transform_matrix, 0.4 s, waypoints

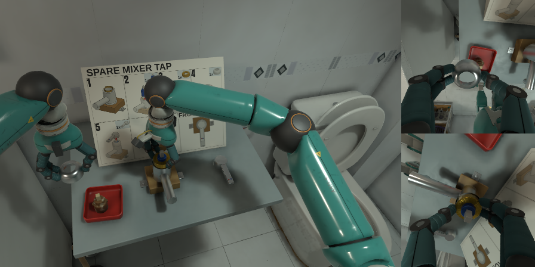R 559 31 951, 0 0 -100, 88 47 0, 38, tips 0 -29 145, 12 26 146, -12 27 146. L 535 253 1008, 0 0 -100, -2 -100 0, 45, tips 0 30 145, 12 -32 146, -12 -32 146. Camera 77 139 1583, 63 -28 -73, -32 -94 9
right matrix: -0.474 0.881 0.004 0.559 0.881 0.474 -0.002 0.031 -0.004 0.002 -1.000 0.951; gripper: 0.038; thumb: 0.000 -0.029 0.145; index: 0.012 0.026 0.146; middle: -0.012 0.027 0.146
left matrix: 1.000 -0.022 0.003 0.535 -0.022 -1.000 0.004 0.253 0.003 -0.004 -1.000 1.008; gripper: 0.045; thumb: 0.000 0.030 0.145; index: 0.012 -0.032 0.146; middle: -0.012 -0.032 0.146

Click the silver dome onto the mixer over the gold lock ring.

right matrix: 0.368 0.930 0.008 0.559 0.930 -0.368 -0.006 0.029 -0.003 0.009 -1.000 0.951; gripper: 0.023; thumb: 0.000 -0.005 0.136; index: 0.012 0.007 0.140; middle: -0.012 0.005 0.140
left matrix: 1.000 -0.022 0.003 0.534 -0.022 -1.000 0.005 0.253 0.003 -0.005 -1.000 1.008; gripper: 0.030; thumb: 0.000 -0.003 0.132; index: 0.012 -0.003 0.137; middle: -0.012 -0.002 0.136
